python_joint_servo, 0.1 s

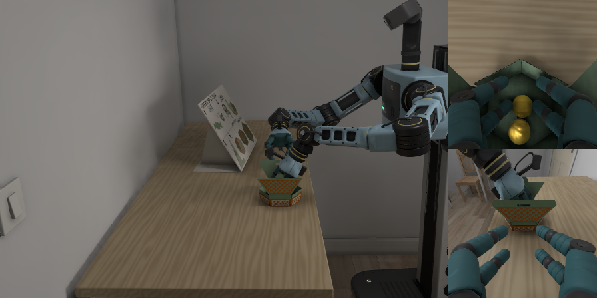R joints 51 17 -52 82 95 -51 40, 530 117 95, 8 92 -37, 100 -9 0, 35, tips 19 -26 131, 19 26 131, -19 26 131, -19 -25 131. L joints 74 65 -83 107 61 -60 132, 570 280 28, 53 -6 -85, -11 -99 0, 35, tips 19 25 131, 19 -26 131, -19 -21 130, -19 22 130. Torso joints 614. Base. Camera 691 1773 633, 2 -96 -29, -100 0 -6
right.servo_j([0.884, 0.289, -0.914, 1.426, 1.654, -0.897, 0.707])
right.gripper.move(0.035)
right.move_thumb(0.019, -0.026, 0.131)
right.move_index(0.019, 0.026, 0.131)
right.move_middle(-0.019, 0.026, 0.131)
right.move_ring(-0.019, -0.025, 0.131)
left.servo_j([1.298, 1.136, -1.450, 1.866, 1.059, -1.040, 2.306])
left.gripper.move(0.035)
left.move_thumb(0.019, 0.025, 0.131)
left.move_index(0.019, -0.026, 0.131)
left.move_middle(-0.019, -0.021, 0.130)
left.move_ring(-0.019, 0.022, 0.130)
torso.move(0.614)
base.move(0.000, 0.000, 0.000)

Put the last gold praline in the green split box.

right.move_middle(-0.019, 0.025, 0.131)
left.servo_j([1.317, 1.142, -1.437, 1.875, 1.082, -1.065, 2.295])
left.move_middle(-0.019, -0.020, 0.129)
left.move_ring(-0.019, 0.021, 0.130)
